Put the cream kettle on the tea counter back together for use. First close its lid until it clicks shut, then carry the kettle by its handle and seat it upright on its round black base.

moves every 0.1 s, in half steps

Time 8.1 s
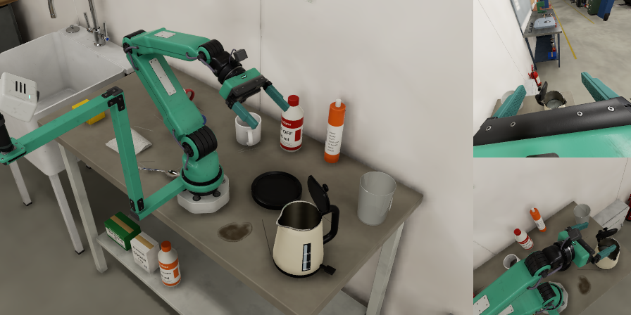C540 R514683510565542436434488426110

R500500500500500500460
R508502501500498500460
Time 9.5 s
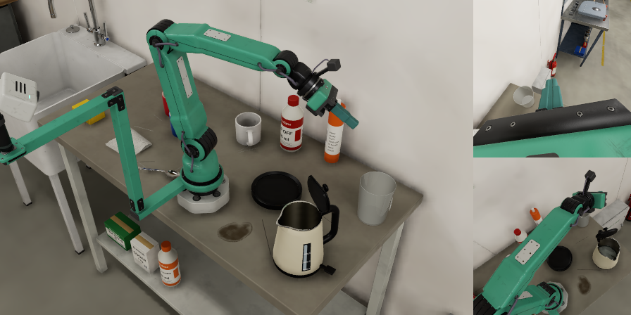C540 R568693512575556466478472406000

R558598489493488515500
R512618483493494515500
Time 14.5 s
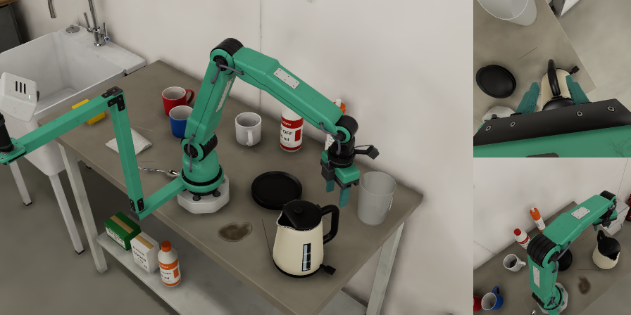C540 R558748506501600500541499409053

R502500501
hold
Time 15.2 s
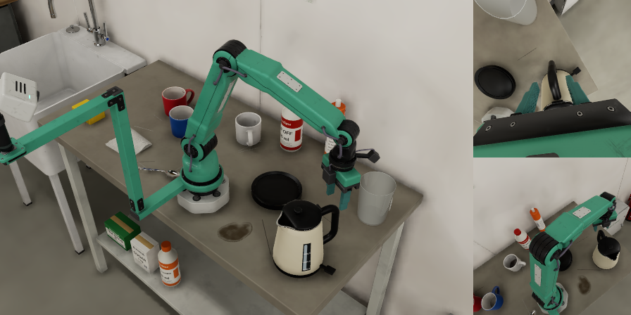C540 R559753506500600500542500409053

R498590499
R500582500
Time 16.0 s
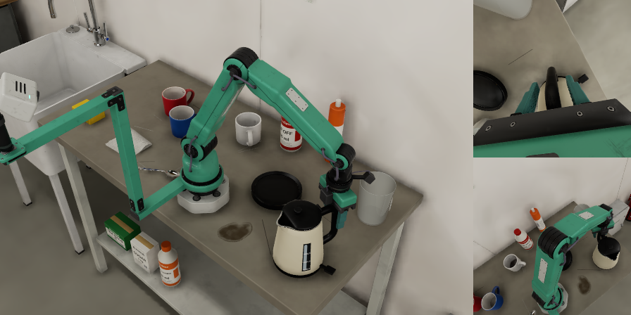C540 R558769506500600500542500409053

R500500500500500500460
R500500500500500500460
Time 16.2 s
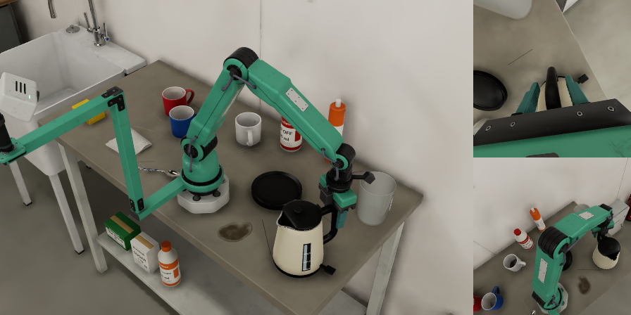C540 R558769506500600500542500409041

R500500500500500500460
hold
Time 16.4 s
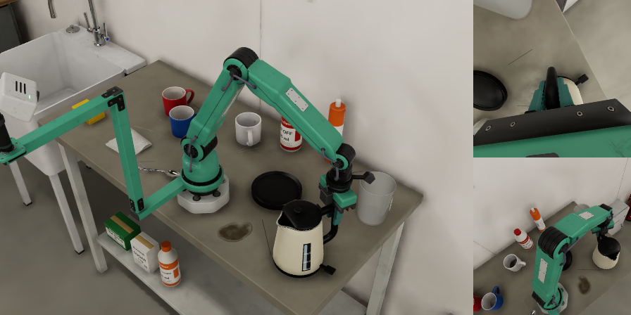C540 R558769506500600500542500409021

hold
hold
hold
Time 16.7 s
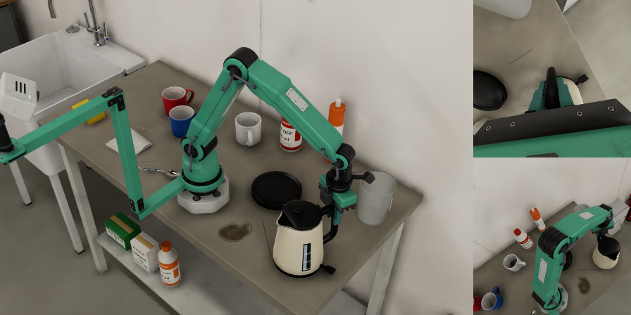C540 R558769506500600500542500409022

R483488493
R465476484
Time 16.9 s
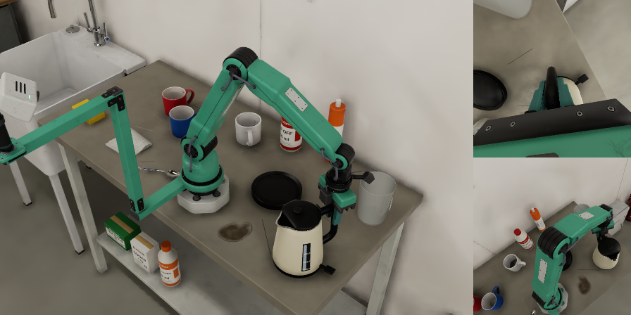C540 R557769506500600500542500409022

R436452471
R419436463
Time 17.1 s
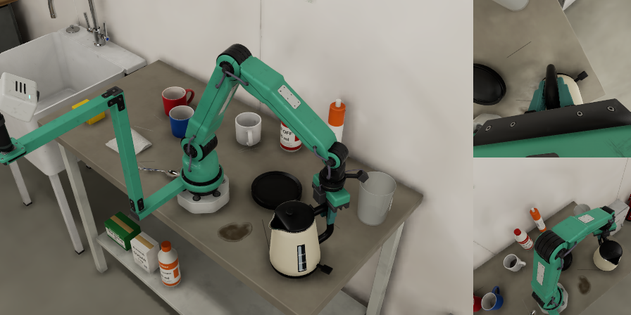C540 R552765503501600500542499409022

R419424463
R434426470
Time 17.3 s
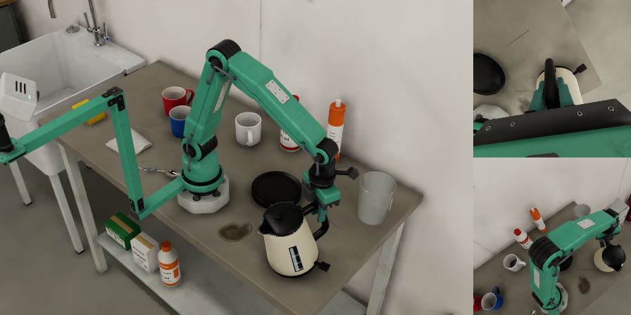C540 R545759500500600500542499409022

R456436479
R472446489
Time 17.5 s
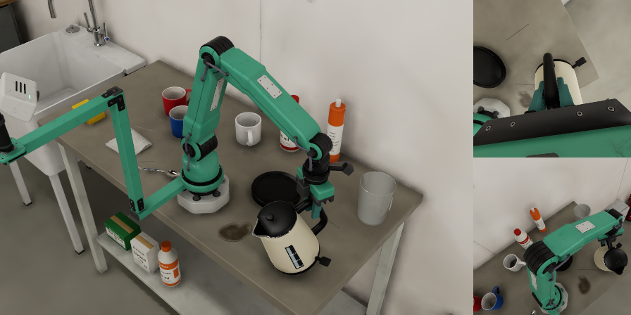C540 R541754498500600500542500409022

R484456499
R486458510500496500500
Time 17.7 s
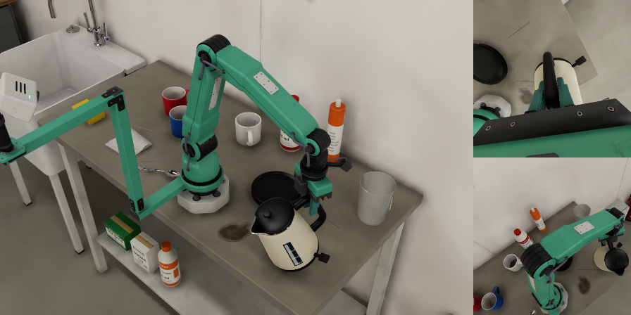C540 R540750498500600500542500409022

R484452530500490500500
R477442551500482500500
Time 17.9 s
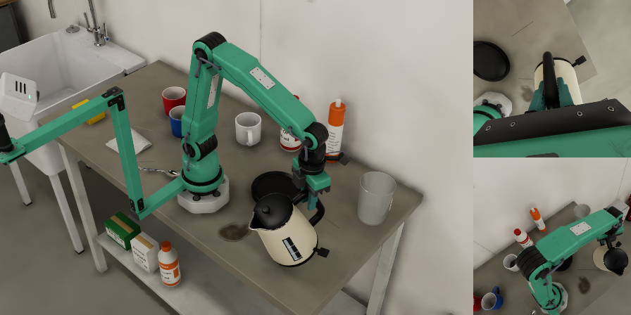C540 R538747501500600500545500411021

R467442576500474500500
R457452593500470500500
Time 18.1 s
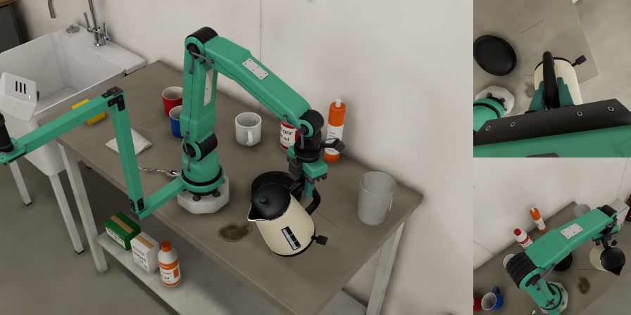C540 R536742507501600499552499415021

R452470604501466503500
R450484610501464503500
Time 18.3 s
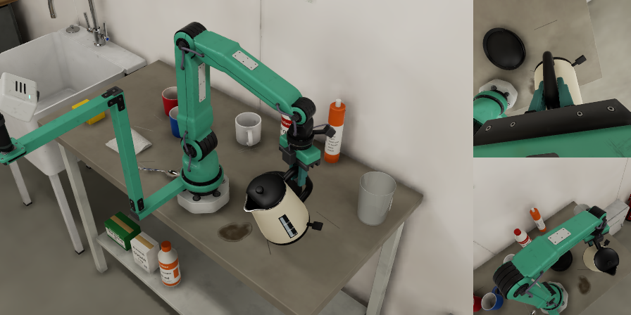C540 R531739516501600500560499420021

R450494610501464503500
R449498612500464500500
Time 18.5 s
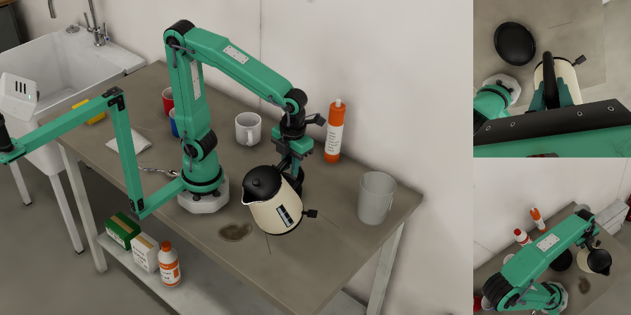C540 R527739526500600500568500427021

R449498612500464500500
R450498610500464500500
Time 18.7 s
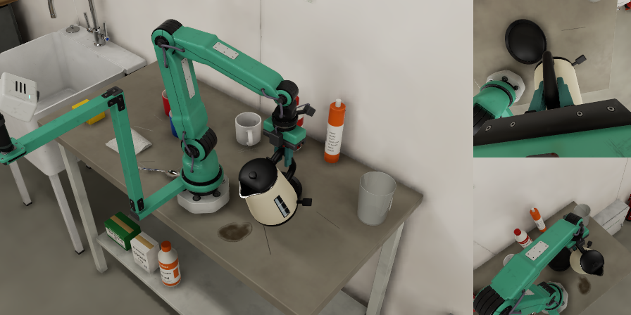C540 R523739535501600500576499435021

R455498601501466503500
R462498586501470503500
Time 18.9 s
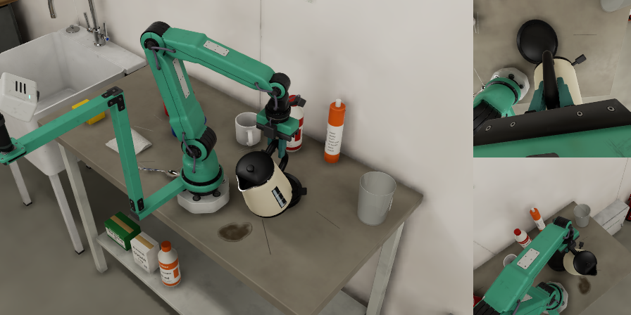C540 R519739544500600500582500443021

R471498564501478503500
R480496542500486500500
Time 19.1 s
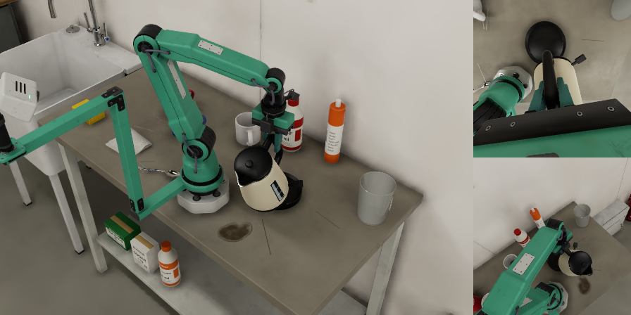C540 R516739549500600500586500448021

R489496522
R497496510
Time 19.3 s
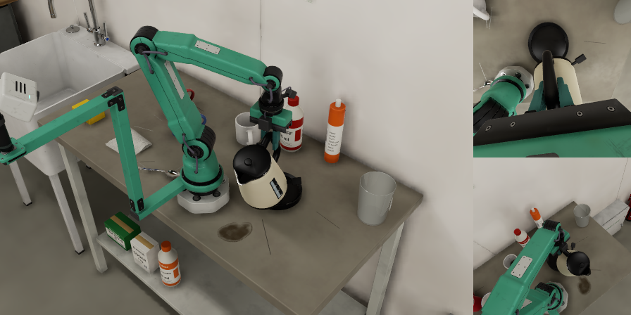C540 R515739551500600500586500450021

hold
hold
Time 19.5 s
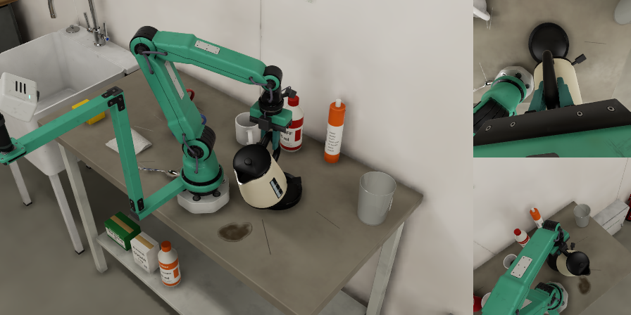C540 R516739551500600500586500450021

R500498500499500502500
hold
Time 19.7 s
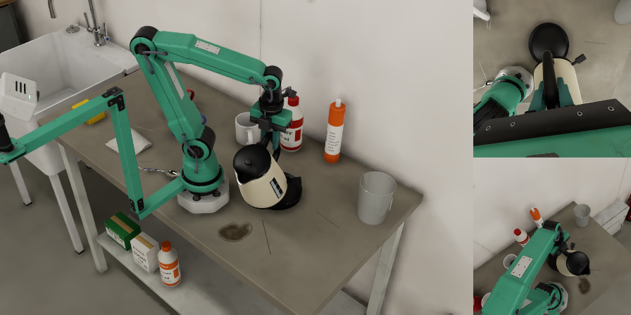C540 R516739551500600500586500450021

R503498505
R508498513
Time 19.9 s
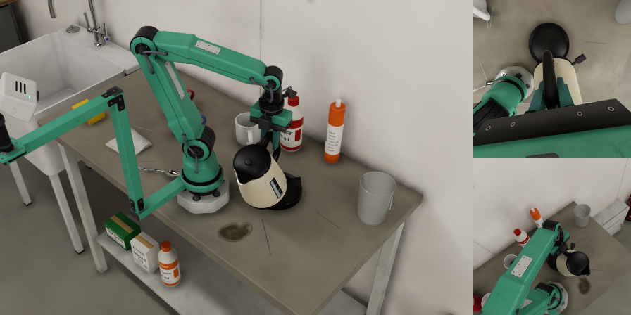C540 R516740552500600500586500450021

R518502529
R528506549
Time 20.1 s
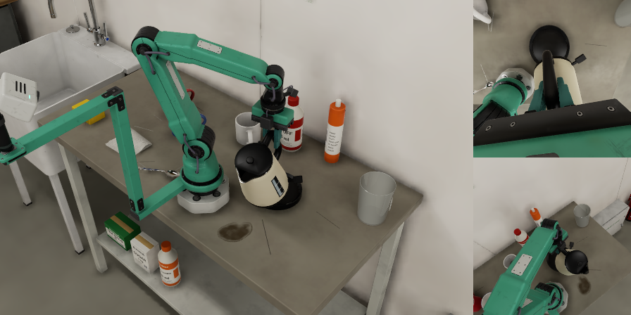C540 R517740554500600500586500450021

R538514565
R543524575
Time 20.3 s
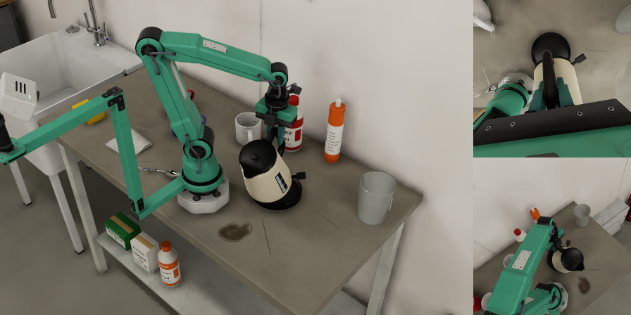C540 R520741558500600500586500450021

R538536565
R525546546
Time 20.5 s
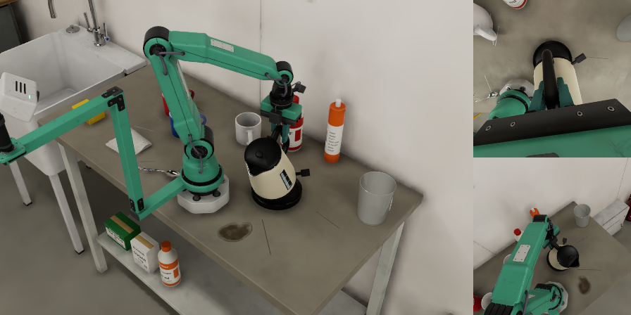C540 R524745565500600500586500450021

R513546525
R505538510
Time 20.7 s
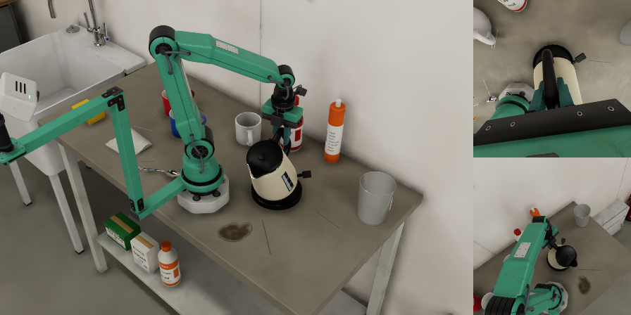C540 R525749567500600500586500450021

R504524508
R505514510
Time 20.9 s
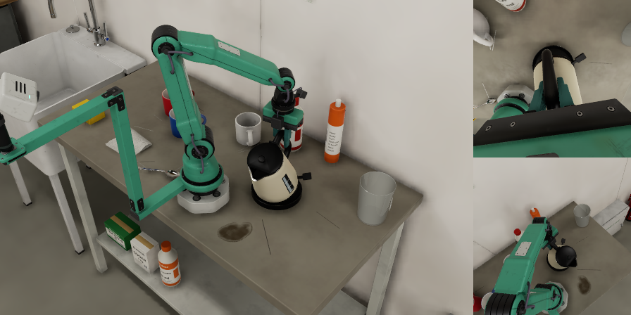C540 R525751568500600500586500450021

R513514523
R523524539
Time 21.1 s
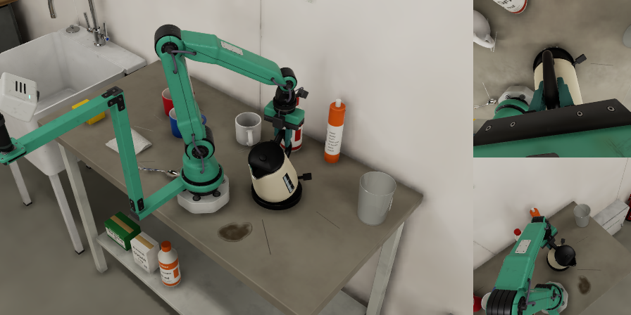C540 R526752570499600500586501450022

R531536552
R537546562
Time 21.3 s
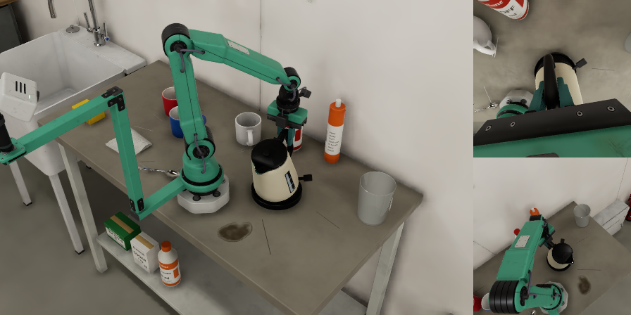C540 R529755575499600500586501450022

R535550560
R531550552
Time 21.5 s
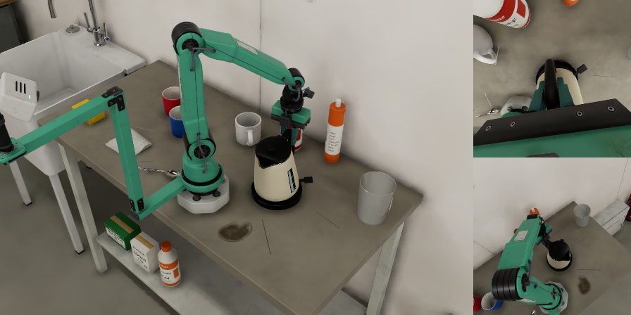C540 R532759580498600500586501450022

R523542539
R518532529
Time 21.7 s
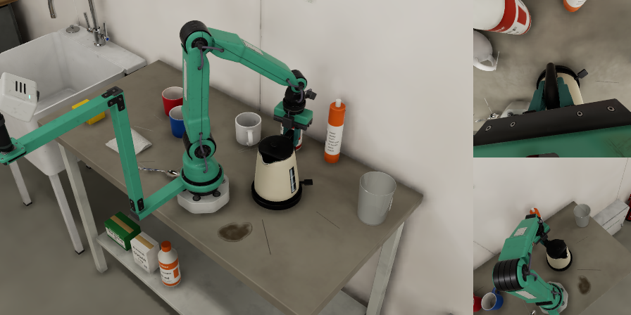C540 R534762583498600499586501450022

R512524521
R510520516
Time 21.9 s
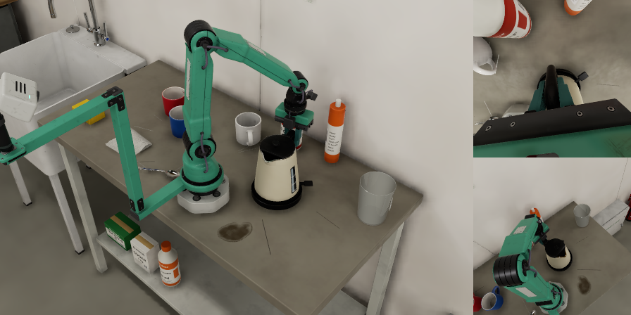C540 R535764585498600499586501450022

R507514511
hold
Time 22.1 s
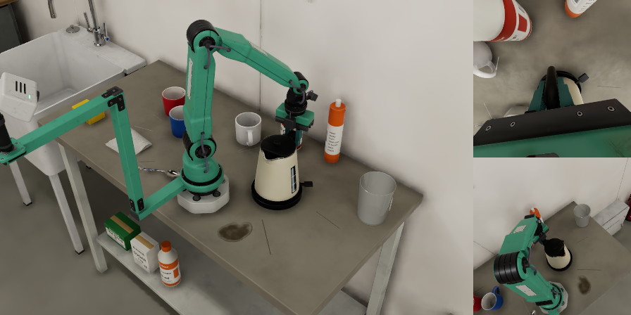C540 R536765586499600500586501449022

hold
hold
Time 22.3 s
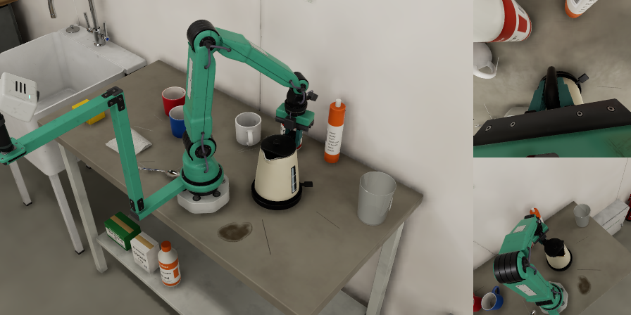C540 R536766586499600500586501449022

R500496500497500501500
hold
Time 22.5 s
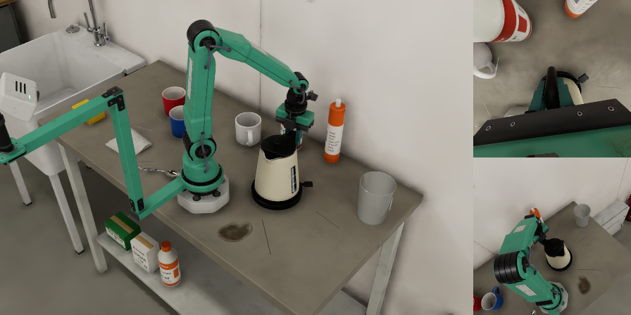C540 R536766586499600500586501449022

hold
hold
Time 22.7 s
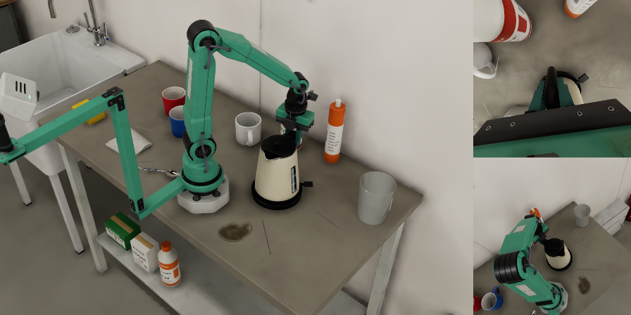C540 R536766586499600500586501449022

R500500500500500500538
hold
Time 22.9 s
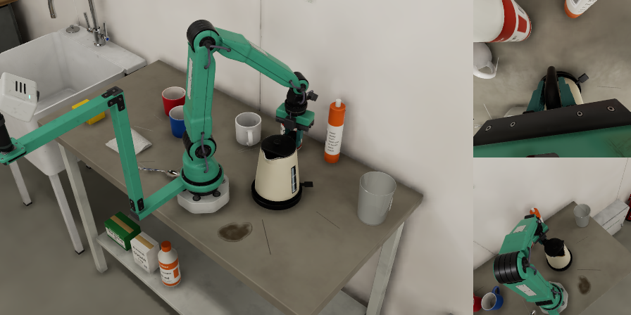C540 R536765586499600500586501449036

hold
hold
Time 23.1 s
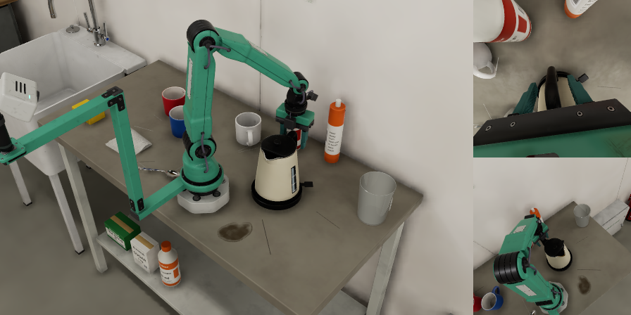C540 R536765586499600500586501449060

hold
R500492500501498498500
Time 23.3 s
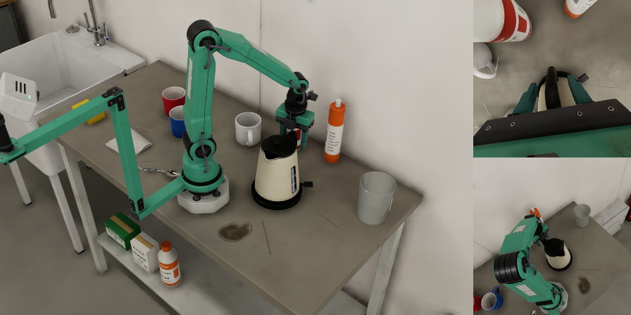C540 R536766586499600500586501449060

R500480500
R500452500
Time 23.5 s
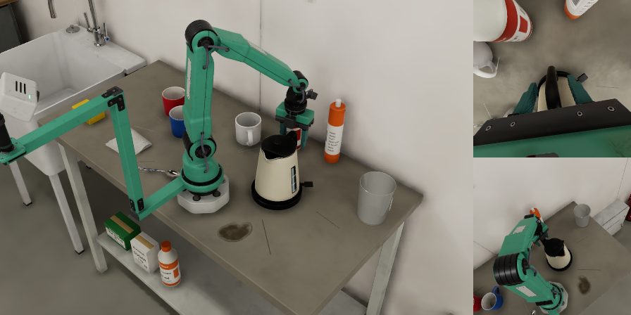C540 R536764586500600500587500450060

R500422500
R504404501503500490500
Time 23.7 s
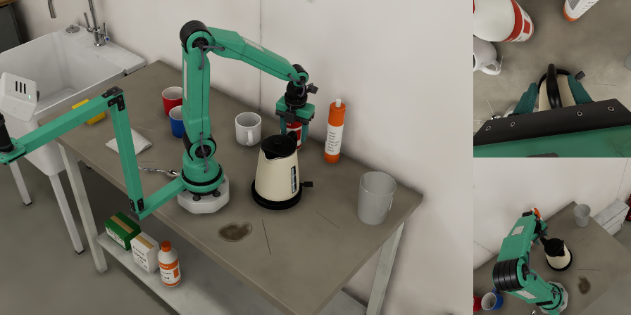C540 R536757586500600500587500450060

R506402502506500481500
R508408502510500470500
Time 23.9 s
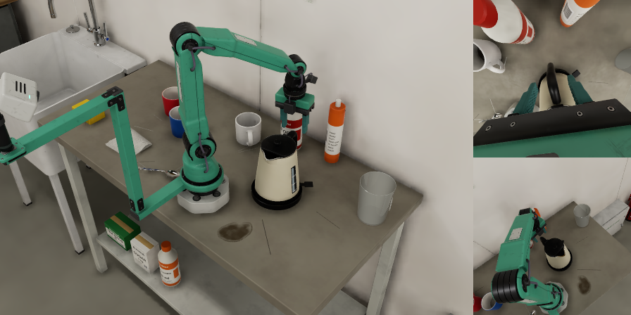C540 R536748586506600502586496450060

R510416503512500464500
R510422503512500462500
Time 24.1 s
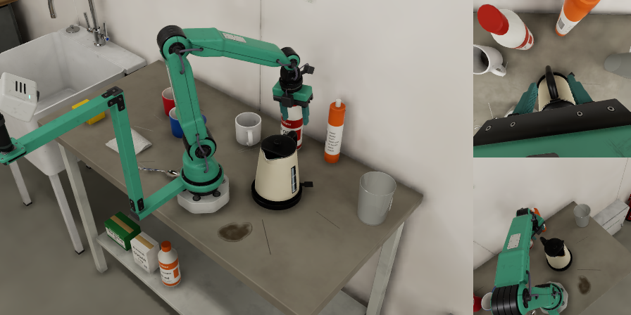C540 R537743586515599505586490450060

R510428503512500462500
R508442502510500470500
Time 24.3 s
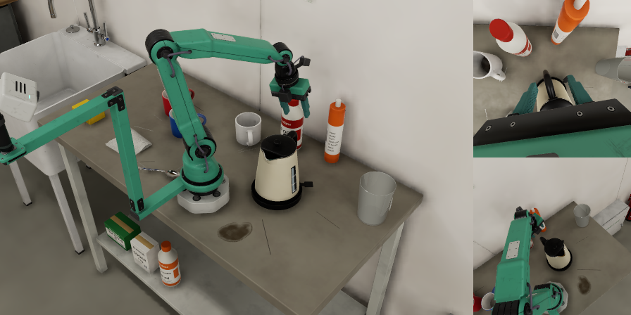C540 R538735587528595510584481449060

R506458502507500477500
R504476501
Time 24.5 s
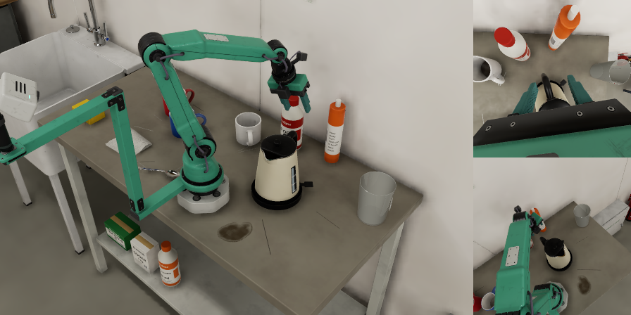C540 R538732587534593512583476449060

R502490501502500494500
hold
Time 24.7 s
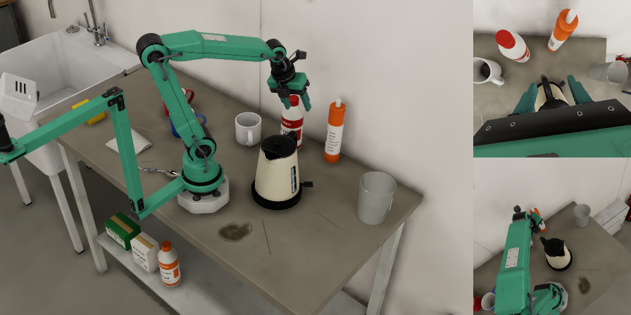C540 R539731587535593512582476449060

hold
hold
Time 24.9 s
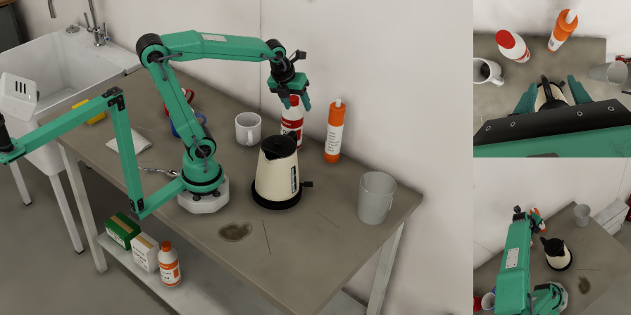C540 R539731587535593512582475449060

hold
hold
